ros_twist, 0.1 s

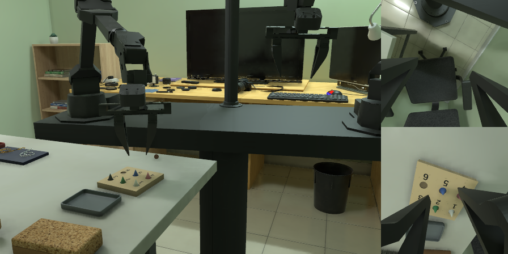R 467 -127 64, 14 4 -99, -32 95 -1, 36. L 300 205 215, -5 -3 -100, -6 100 -3, 66. Camera 1140 148 300, -94 -22 -25, -22 97 -2

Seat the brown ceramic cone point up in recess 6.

right_twist: {linear: {x: -0.045, y: 0.016, z: -0.011}, angular: {x: -0.39, y: 0.67, z: 1.45}}
right_gripper: {position: 0.036}
left_twist: {linear: {x: 0.000, y: 0.000, z: 0.000}, angular: {x: 0.00, y: 0.00, z: 0.00}}
left_gripper: {position: 0.066}
